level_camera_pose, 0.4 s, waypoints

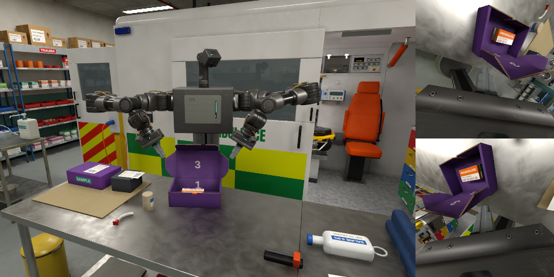R -224 386 1129, 52 86 -3, -85 52 5, 0. L 118 386 1109, -51 86 2, -86 -51 5, 0. Base. Camera 586, 0 26 97, 100 1 0
R444597532552586497415552505000 L529596527449586502414449505000 B500500500

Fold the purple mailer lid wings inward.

R445597532552586497415552505000
